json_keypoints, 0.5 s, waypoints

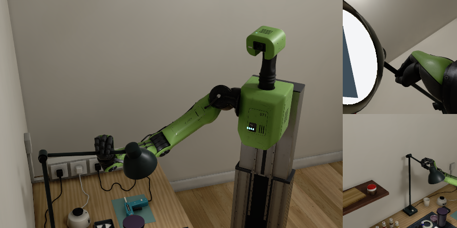R 632 -374 1348, 85 48 20, -17 -11 98, 0, tips 15 39 124, 22 50 126, 4 47 124, -12 60 121. Camera 1686 408 2162, -79 -40 -46, -46 89 1
{"arm": {"points": [529.7, -432.2, 1324.5, 633.8, -373.4, 1338.7, 630.5, -375.5, 1358.3], "thumb": [15.2, 39.2, 123.6], "index": [21.8, 49.9, 125.5], "middle": [4.0, 47.3, 123.8], "ring": [-12.5, 59.5, 120.8]}}

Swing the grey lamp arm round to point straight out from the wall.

{"arm": {"points": [515.7, -461.3, 1322.0, 611.7, -390.4, 1338.9, 608.2, -393.3, 1358.4], "thumb": [16.4, 51.6, 119.4], "index": [20.4, 41.3, 122.2], "middle": [4.1, 46.3, 123.3], "ring": [-12.5, 59.8, 120.7]}}
